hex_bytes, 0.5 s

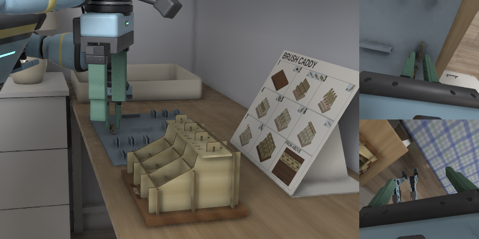R -93 158 733, 0 100 1, -10 1 -99, 110. L -192 410 1570, -1 100 0, -96 -1 -27, 18. Base. Camera 1200, 0 24 97, 100 -2 0

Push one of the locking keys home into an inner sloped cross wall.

8008008008008008000007F98028188118127FFFF1800800800
